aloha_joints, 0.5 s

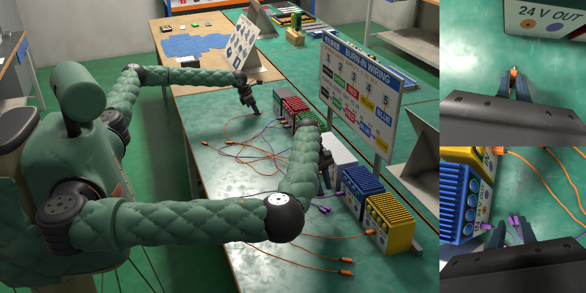R joints 94 10 -96 87 75 -101 130, 821 107 102, 24 -35 -91, -82 -57 0, 31. L joints 97 94 -106 89 90 -56 -2, 649 879 16, 42 3 -91, 7 -100 0, 13. Torso joints 553. Camera 518 -1076 1024, -3 85 -52, 100 -1 -7
[1.692, 1.646, -1.848, 1.553, 1.571, -0.971, -0.027, 0.12, 1.641, 0.177, -1.672, 1.513, 1.312, -1.769, 2.275, 0.28, 0.553]

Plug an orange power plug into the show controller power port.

[1.713, 1.632, -1.762, 1.565, 1.511, -1.079, 0.113, 0.00, 1.641, 0.177, -1.672, 1.513, 1.312, -1.769, 2.275, 0.28, 0.553]
